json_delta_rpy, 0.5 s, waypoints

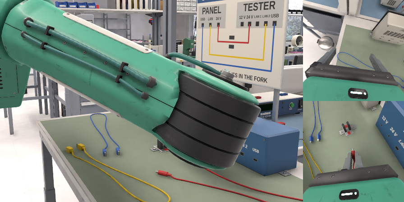R 522 -89 64, 10 61 -79, 98 -18 -1, 11. L 444 480 204, 60 8 -79, 12 -99 -1, 110. Base. Camera 108 -863 368, 38 90 -21, 92 -39 0

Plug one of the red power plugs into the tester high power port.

{"right": {"position": {"x": 30.0, "y": 14.6, "z": 1.0}, "rotation": {"roll": -0.3, "pitch": -0.1, "yaw": -34.7}, "grip": 0.00}, "left": {"position": {"x": 0.2, "y": 0.0, "z": 0.0}}}
